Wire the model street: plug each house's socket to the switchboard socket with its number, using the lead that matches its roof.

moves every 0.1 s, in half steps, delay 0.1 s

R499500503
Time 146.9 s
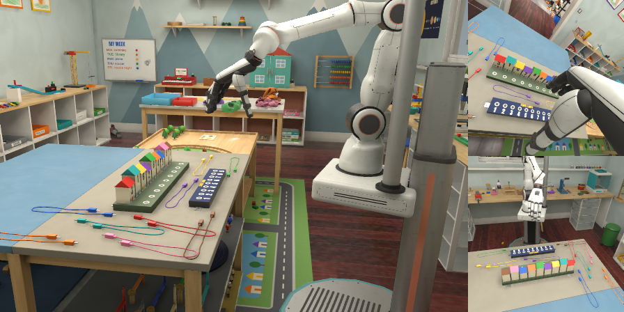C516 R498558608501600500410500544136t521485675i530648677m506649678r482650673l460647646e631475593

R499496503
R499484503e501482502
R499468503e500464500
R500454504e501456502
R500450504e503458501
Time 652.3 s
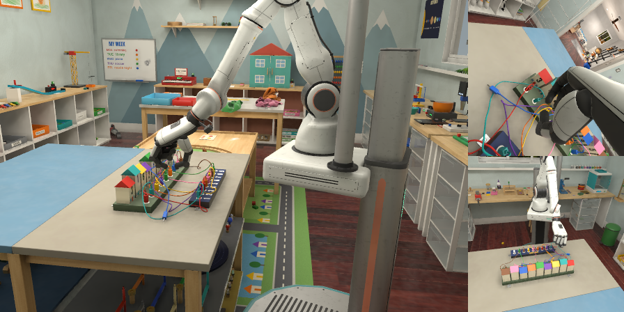C516 R449610578497598518400499491009t525545655i525588657m509562605r486557594l470555584e538459578

R508568420474518496500
R508574433478516499500
R504578450482510499500
R501574469
R500560485
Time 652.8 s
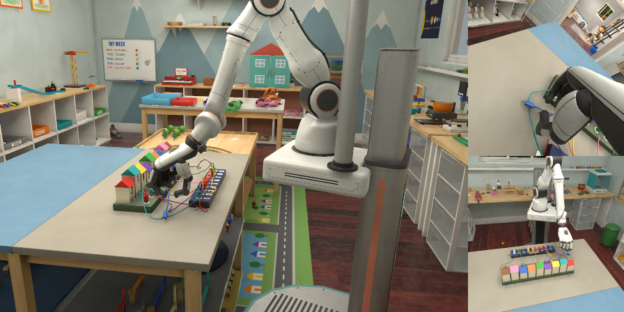C516 R451629560501600502400501503009t525545655i525588657m509562605r486557594l470555584e522469571

R500542496
R499522503
hold
hold
hold
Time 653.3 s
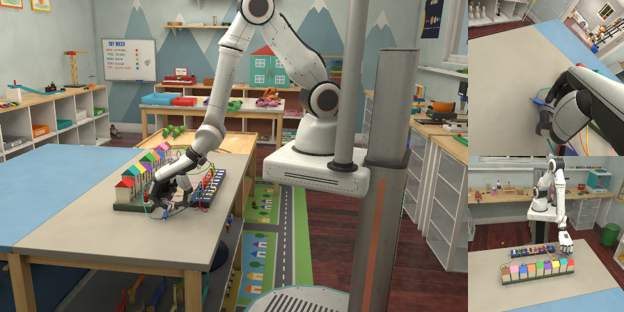C516 R451634560500600502400500502009t525545655i525588657m509562605r486557594l470555584e517473570

R489504500t500501499i500498499
R481506496t500505498i501495498m500500497r500500497l500500498
R478510495501500502500t500502499i500498499m500501500r500500499l501500500
R483514497503500501500t501505499i501495498m500500497r500500497l500501498
R489520500t500498501i500502501m500500502r500500502l500500502
R495522502
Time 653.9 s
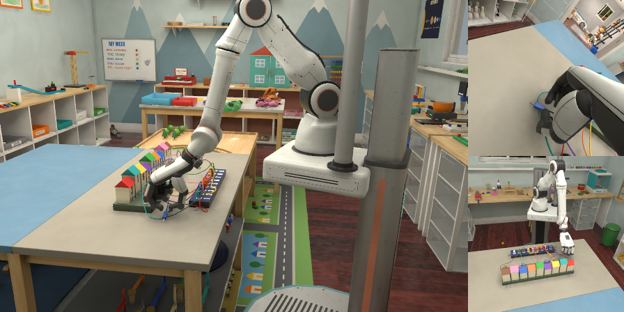C516 R447637558500600503400500502003t525549653i526584655m509562603r486557592l470556583e513476568

R499522503
R499518503t500499501
R502514504
R502510504
R500506504
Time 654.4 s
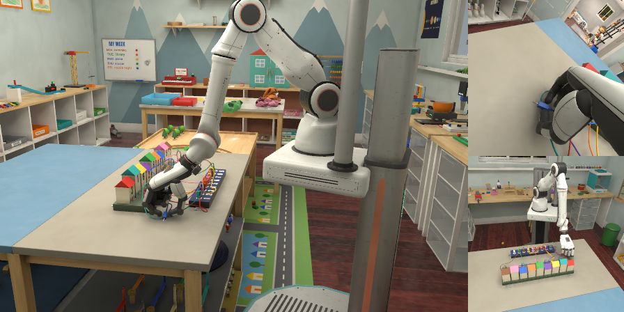C516 R447641558500600503400500502007t525546655i526587656m509562605r486557594l470555585e510479568

hold
R499502503
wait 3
R499502503500498500500t500505500i500495500
hold
Rt500505500i500495500
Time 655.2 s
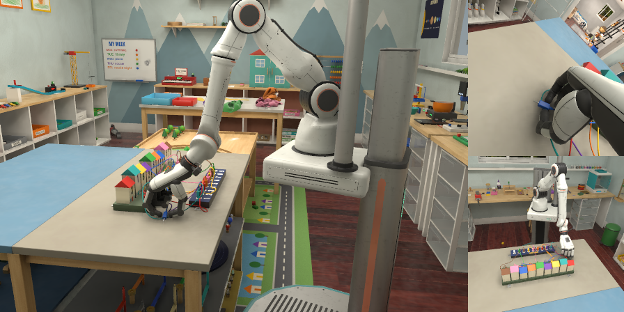C516 R447642558500600503400500501002t525550655i526584657m509562605r486557594l470555585e510479568

R499502503500502500500t500503500i501495500
R499502503500500500500t500500499i500498499r500500499l501500499
Rt500505497i501494497m500500497r500500496l501501497
Rt501510495i502490494m500499495l501501496
Rt501511495i502489494r500500496l501501496
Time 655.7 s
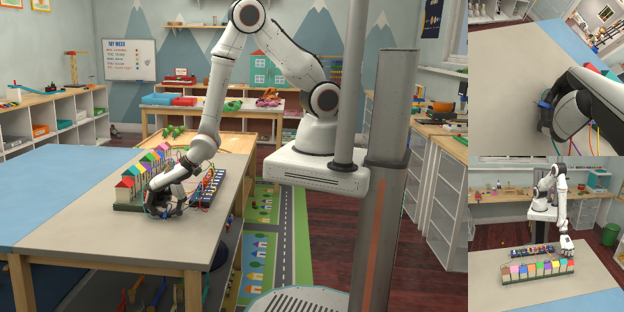C516 R447642558500600503400500501000t524552654i526581656m509561603r486557591l470556582e510479568

Ri502490495m500500495r500500496l501501496
Rm500500495r500500496
R499496503r500501496l500501497
R501472502503500501500m500500496r500501496l500500497
R501446502504500500500m500500496r499501496l500501497
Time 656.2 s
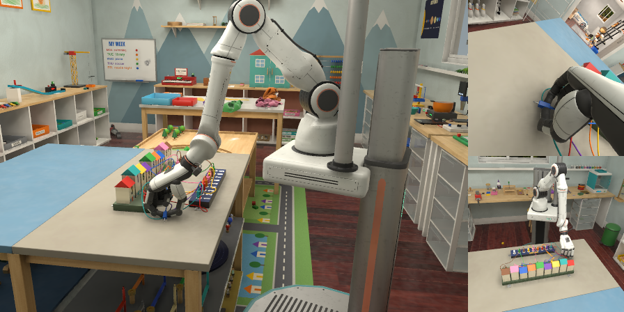C516 R447639558499600504400499501000t524552653i526581656m509561596r486558585l470557577e512477568

R499424503506502499500
R499416503508502499500m500501496r499501496l500501497
R501418502509502500500
R502428504508502499500
R502434505508500499500m500502498r500502499l500501499
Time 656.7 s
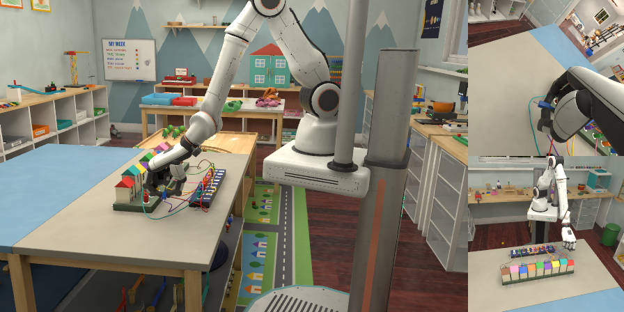C516 R447620558499599510400498503000t524552653i526581656m509562590r486559581l469559573e530464569

R503436507508500499500
R507436510508502499500
R509434516508502499500
R512430521510502498500
R517424528510502498500
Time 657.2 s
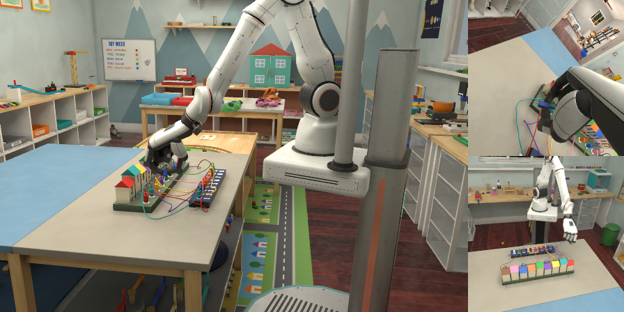C516 R448601561498598518400498504000t524552653i526581656m509564589r486560580l469560572e547456572

R523414536513502499500
R526404548513502499500
R523400557514502498500
R521398567516504497500
R517400573516504497500
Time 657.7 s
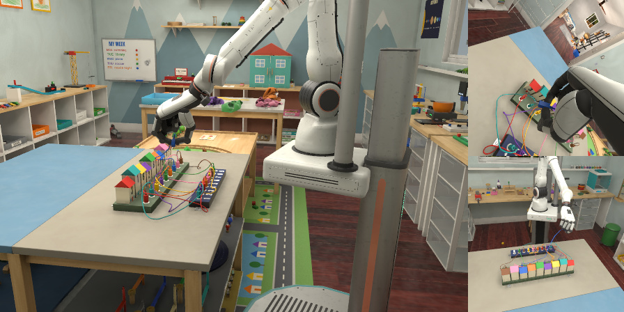C516 R454575573498596529400496506000t524552653i526581656m509564589r486560580l469560572e572452579

R513402579514504498500
R510408587516504497500
R505414596516504497500
R503434606517504499500
R505460616519504498500
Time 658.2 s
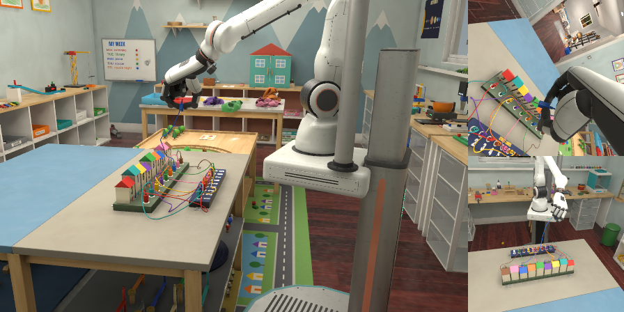C516 R458550595499591541400495508000t524552653i526581656m509564589r486560580l469560572e588453580

R511500618520504500500
R516536615520504500500
R521558607518504501500
R518560595515502500500
R517556582515502500500
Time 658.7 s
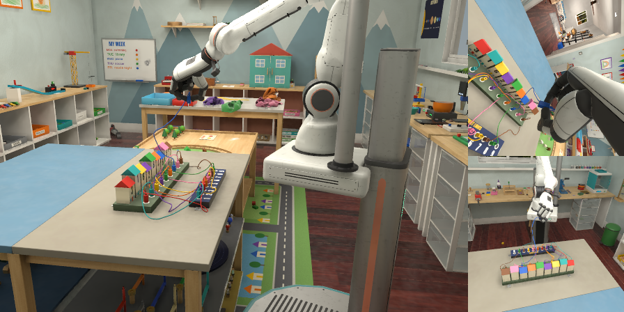C516 R462555625501584554401494510000t524552653i526581656m509564589r486560580l469560572e584452577

R515552572513502501500
R513546564512502501500
R512544562510500502500
R512544561510500502500
R512546561511502500500
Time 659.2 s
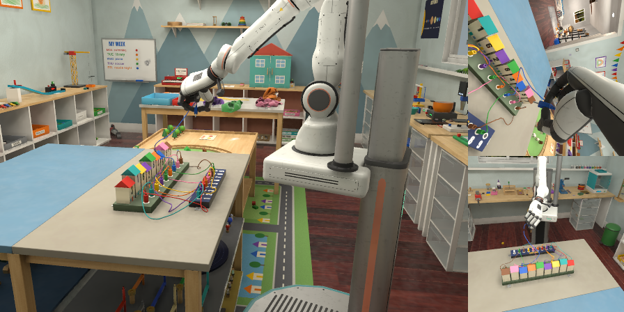C516 R466566643501579561401493511000t524552653i526581656m509564589r486560580l469560572e574452579

R512550562511502500500
R515556563512502501500
R522574565512502501500
R527588560513500501500
R532602552513500501500
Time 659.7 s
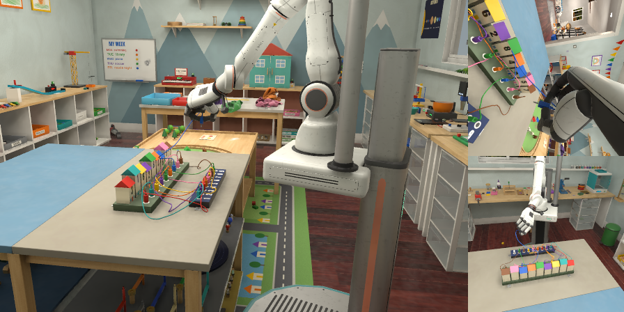C516 R471582659503573569401493512000t524552653i526581656m509564589r486560580l469560572e556454588

R536608541513500501500
R535610535513500501500
R533606529513502501500
R528604525513502501500
R522598519513500499500
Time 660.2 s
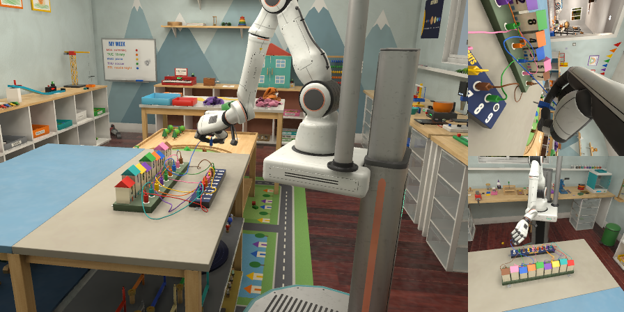C516 R480608670504564577401491513000t524552653i526581656m509564589r486560580l469560572e530469609

R515586513509500500500
R508564508506500499500
R502540504
R498518501502500499500
hold
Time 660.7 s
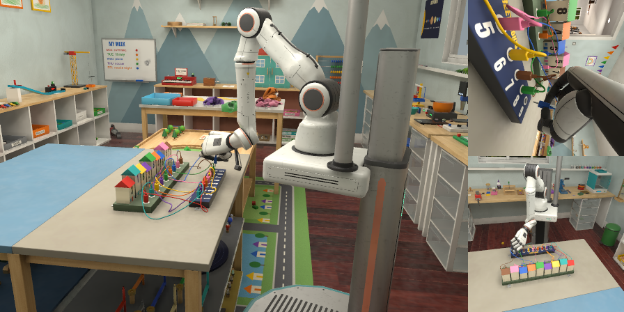C516 R483625672504559581401490512000t524552653i526581656m509564589r486560580l469560572e517483618

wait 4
R499504503
hold
R499504503
hold
hold
hold
R501508502499500503500
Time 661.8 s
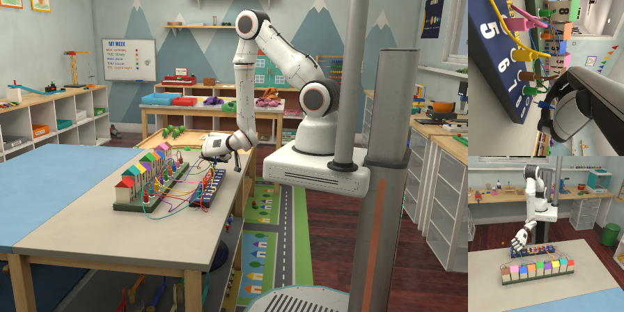C516 R483625672504559581401490512000t524552653i526581656m509564589r486560580l469560572e517484618

R501512502500500504500
R501514502500500504500
R501514502502500504500
R503514501502500504500
R501512502
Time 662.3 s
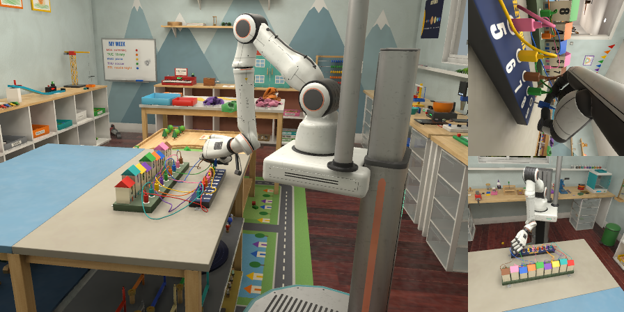C516 R484628671502558581402486512000t524552653i526581656m509564589r486560580l469560572e515488620

R499510503
R500508500
R501506497
R500506496
R499506492
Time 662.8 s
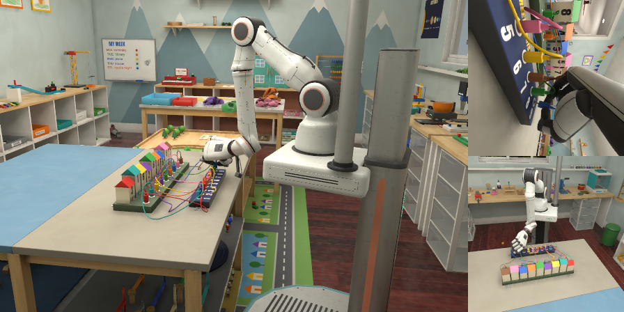C516 R484629671501558581402486512000t524552653i526581656m509564589r486560580l469560572e514490621

R498506490
R499508492
hold
R499508503
hold
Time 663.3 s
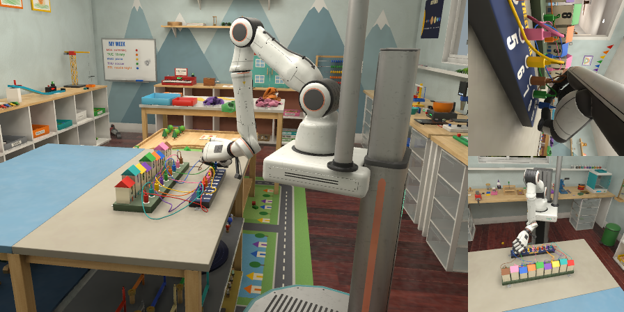C516 R483630669502558581402486512000t523553653i526581656m509564589r486560580l469560572e512490619

hold
R500504500
R497504499t504517492i503483491m500500502l501499501
Rt505526486i505474484
R499506503t505528485i505473483m500500501l501500500
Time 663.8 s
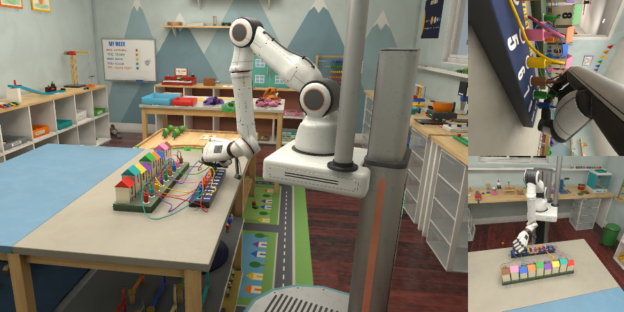C516 R483630669502558581402486512000t523553653i527580656m509564590r486560580l469559573e512490619

R501510502t505528484m500500499
R501514502t506528484
R499518503r500501499
R501520502
R501520502
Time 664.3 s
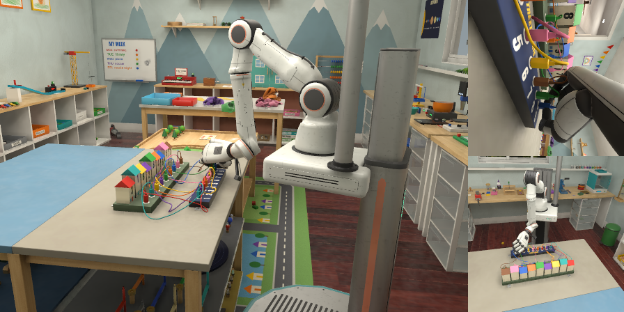C516 R483632669501558581402486512000t522553653i526580655m509564589r486561580l469559573e511492620

R501520502
R502524504
R502526504
hold
hold
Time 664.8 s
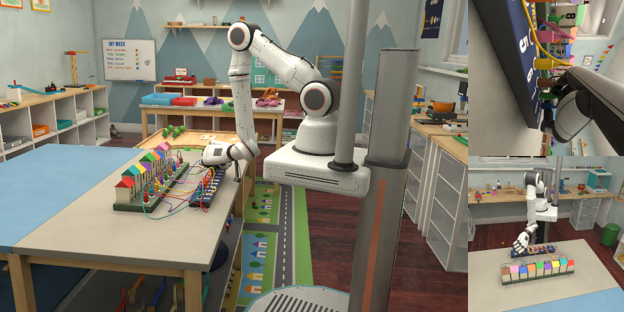C516 R483633668501558581402485512000t518554652i526580655m509564589r486561580l469559573e510494620

R502518504
R502514504
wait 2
R502504505
R502496505
R502496504
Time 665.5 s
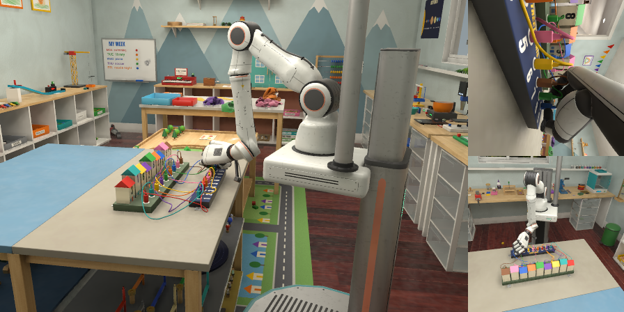C516 R483632669502559581402486512000t519554653i526580655m509564589r486561580l469559573e511492620

hold
hold
R500504504t506521489i504479488
R500508504500498500500t502507497i501492497
Rt500499500i499500500
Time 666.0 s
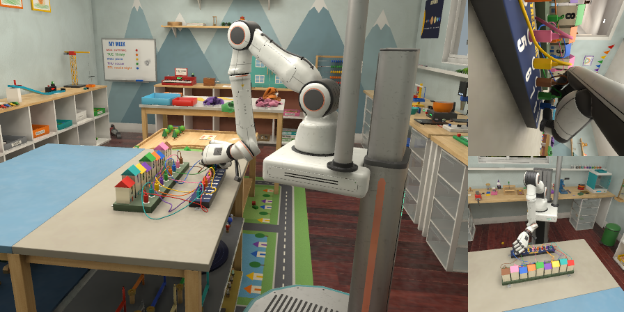C516 R483632669501558581402486512000t519553653i527580656m509564589r486561580l469559573e510493620

Rt501498500i500501500
R502504504500502500500t501498500i500501499
R502496504t501498500i500502500
R497474497500504500500t501494501i499506500m500499502r500499502l500499502
R493448494500508500500t503491501i499510500m500499508r500500505l500500504
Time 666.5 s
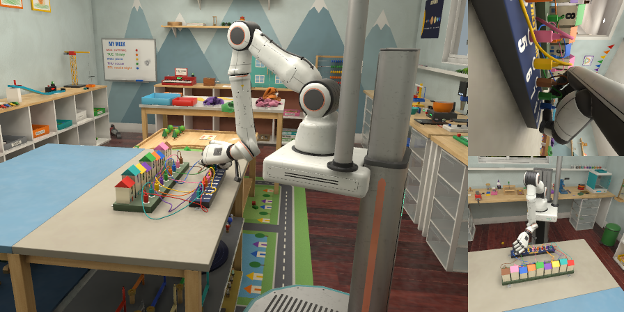C516 R483631668502558581402486513002t520550653i526583656m509564589r486561580l469559573e511490618

R487420501500514500500t504493501m500497511r500498505l500499505
R487404515500520500500i499504500m500498510r500495506l502496506
R494406540499520498500i499500500m500500508r500496506l501497507
R504418568499518498500i500499500r500498505
R515436594500516500500r500500503l500500504
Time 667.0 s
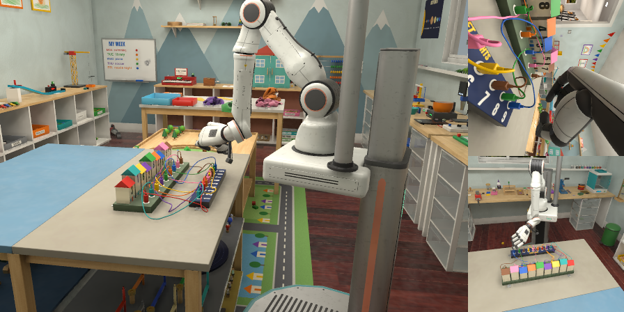C516 R482609673514558580405486527013t524542654i524592656m509561603r486556589l470555581e527470606

R524456603500514500500m499500502r500500503
R530470607500512500500
R536480606501508502500r500501502
R542488608501506502500r500501502
R543494606500506500500
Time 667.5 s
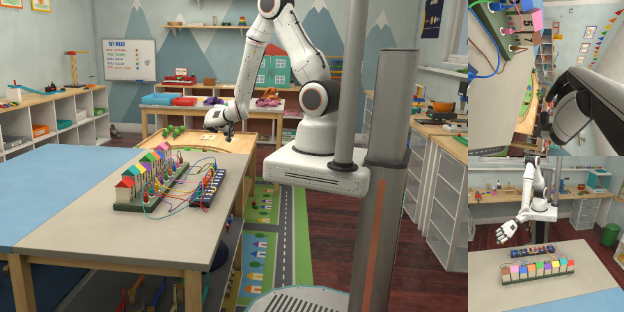C516 R491598700523559578408486537013t524542654i525592656m508562605r486557593l470555584e538467615

R540498594502504499500
R534500577503502501500
R525502557501502502500
R518504540
R507504521
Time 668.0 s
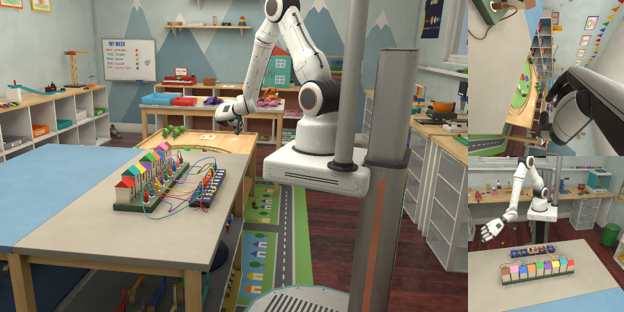C516 R500597721525559577410486540013t524542654i525592656m508562605r486557594l470555584e543469623

hold
hold
hold
R490480493
R480454480t501507498i501493498m500500498r500500498l501500499
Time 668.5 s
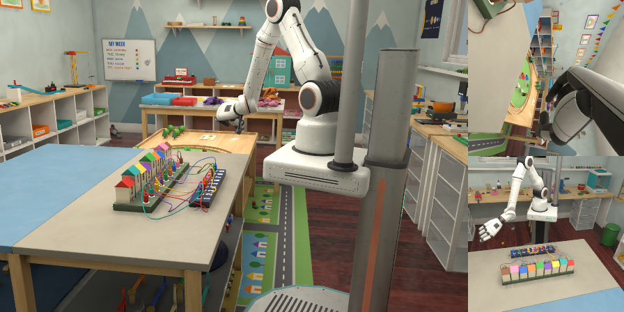C516 R500594721525558577410486540013t524542654i525592656m508562605r486557594l470555584e544469622

R457444458500496500500t501502500i500498500m500501500r499500500l500500501
R437452436499490498500t501506498i501494498m500500499r500500499l500500499
R424468422499482498500t501514495i502487494m500500496r500501496l500501497
R422482419500472500500t500500501i500498500m500500501r500501500l501500500
R420496419498466501500t500495503i499504503r500500502
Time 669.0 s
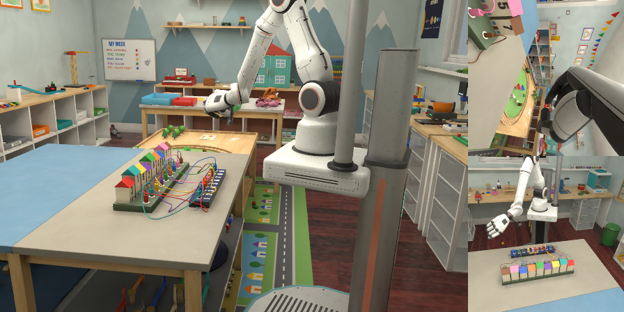C516 R483583704515558580405486528000t525554651i526580652m509561602r486558591l470556582e546461607

R420506418497462499500t499490504r500500503l500500502
R420518419497460499500l500500501
R422528419498456501500
R423536420496452502500
R426544423496450502500
